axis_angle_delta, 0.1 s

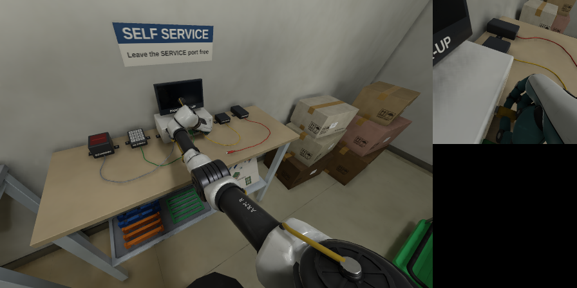R 719 -408 35, 41 -4 -91, -10 -100 0, 3, tips 15 34 106, 18 59 108, 7 45 62, -10 43 56, -22 42 51. Base. Head -35 35. Camera 124 -55 548, 59 -47 -65, -57 -82 7

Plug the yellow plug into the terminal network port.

position: 0.9 0.2 0.2; rotation: 0.10 -0.70 0.70 0.4; gripper: 0.0; thumb: 0.5 1.8 -1.0; index: 0.4 -2.0 -1.4; middle: 0.0 0.0 0.0; ring: 0.0 -0.1 0.0; little: 0.0 0.0 0.0
base: 0.0 0.0 0.0
